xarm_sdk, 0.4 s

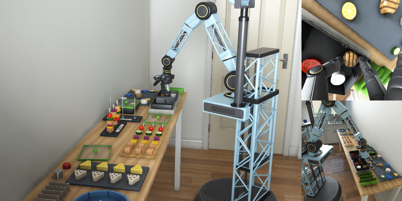R 651 12 931, 22 -12 -97, 84 -48 25, 41, tips 0 -35 176, 30 126 155, 0 30 192, -30 126 155. Base. Camera -1099 2315 1688, 61 -75 -27, -77 -63 0
arm.set_servo_cartesian([650.6, 12.4, 930.8, 165.7, -0.2, 60.2])
arm.set_gripper_position(231)
arm.move_thumb(0.0, -34.8, 175.8)
arm.move_index(30.3, 126.2, 155.4)
arm.move_middle(0.0, 29.9, 191.5)
arm.move_ring(-30.3, 126.2, 155.4)
base.move(0.0, 0.0, 0.0)

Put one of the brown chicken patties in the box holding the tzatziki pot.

arm.set_servo_cartesian([650.6, 12.3, 931.0, 165.7, -0.2, 60.2])
arm.set_gripper_position(280)
arm.move_thumb(0.0, -44.9, 177.0)
arm.move_index(30.3, 126.0, 155.4)
arm.move_middle(0.0, 28.9, 191.5)
arm.move_ring(-30.3, 126.0, 155.4)
base.move(0.1, 0.0, 0.0)
